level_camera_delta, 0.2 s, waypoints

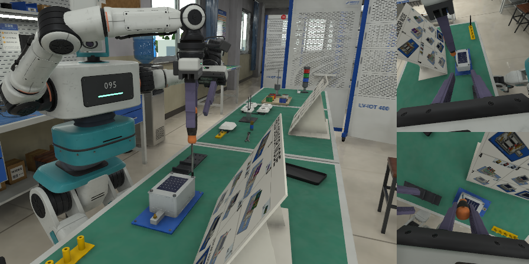R -17 198 751, 0 100 0, -10 0 -100, 32. L -3 198 889, -24 71 -66, -94 0 34, 46. Base. Camera 427, 0 29 96, 100 -1 0

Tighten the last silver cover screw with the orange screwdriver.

R501504501500554500468 L500500500
